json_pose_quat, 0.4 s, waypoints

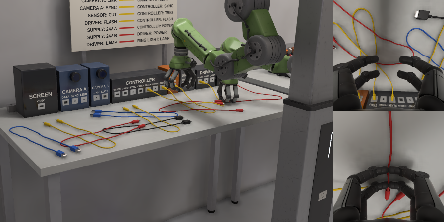R 388 -51 -2, 0 0 -100, -96 29 0, 0, tips 19 -7 131, 18 6 131, -18 6 131, -18 -8 131. L 427 195 85, 0 0 -100, 0 100 0, 40, tips 18 28 130, 18 -27 130, -18 -27 130, -18 27 130. Base. Camera -953 1305 551, 76 -57 -30, -60 -80 2
{"right": {"position": [0.388, -0.051, -0.002], "rotation": [0.002, 0.594, -0.804, -0.002], "gripper": 0.000, "thumb": [0.019, -0.007, 0.131], "index": [0.018, 0.006, 0.131], "middle": [-0.018, 0.006, 0.131], "ring": [-0.018, -0.008, 0.131]}, "left": {"position": [0.427, 0.195, 0.085], "rotation": [0.001, -0.002, -1.000, 0.001], "gripper": 0.040, "thumb": [0.018, 0.028, 0.130], "index": [0.018, -0.027, 0.130], "middle": [-0.018, -0.027, 0.130], "ring": [-0.018, 0.027, 0.130]}, "base": [0.000, 0.000, 0.000]}

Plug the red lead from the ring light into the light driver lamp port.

{"right": {"position": [0.388, -0.050, 0.023], "thumb": [0.018, -0.002, 0.128], "index": [0.018, -0.003, 0.126], "middle": [-0.018, -0.003, 0.126], "ring": [-0.018, 0.000, 0.127]}, "left": {"index": [0.018, -0.028, 0.130], "middle": [-0.018, -0.028, 0.130], "ring": [-0.018, 0.028, 0.130]}}
